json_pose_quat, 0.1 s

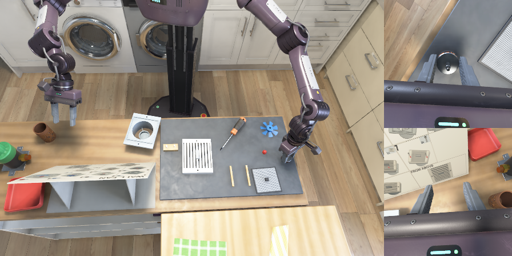R 585 -281 227, 65 2 -76, 3 -100 0, 53. L 454 604 47, 16 15 -98, 71 -71 0, 39. Base. Camera 937 237 1000, -48 -6 -87, -20 98 4
{"right": {"position": [0.585, -0.281, 0.227], "rotation": [0.004, -0.939, -0.014, -0.344], "gripper": 0.053}, "left": {"position": [0.454, 0.604, 0.047], "rotation": [0.041, -0.918, -0.380, -0.104], "gripper": 0.039}, "base": [0.000, 0.000, 0.000]}

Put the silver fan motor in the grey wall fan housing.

{"right": {"position": [0.586, -0.281, 0.227]}, "left": {"position": [0.455, 0.596, 0.072], "rotation": [0.041, -0.923, -0.368, -0.107], "gripper": 0.000}}
